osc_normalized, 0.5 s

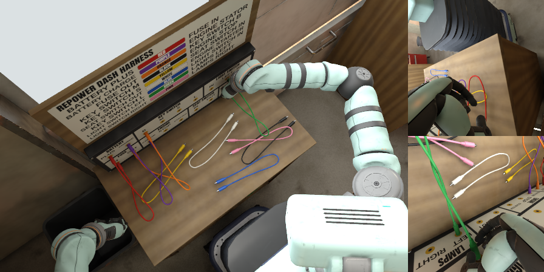R 583 -204 119, 54 -49 -68, 1 81 -58, 11, tips 14 23 91, 15 55 91, 6 37 62. L 445 344 144, 60 3 -80, 52 74 42, 10, tips 14 -23 90, 14 -56 91, 5 -36 63. Base. Camera 242 160 1075, 25 -18 -95, -60 -80 0

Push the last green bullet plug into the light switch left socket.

[0.000, 0.000, 0.000, 0.000, 0.000, 0.000, 0.94, 0.000, 0.032, 0.000, 0.006, -0.049, 0.005, 0.000, 0.000, 0.000, 0.000, 0.000, 0.000, 0.000, 0.000, 0.000, 0.74, 0.000, 0.000, 0.000, 0.000, 0.000, 0.000, 0.000, 0.000, 0.000, 0.000, 0.000, 0.000]
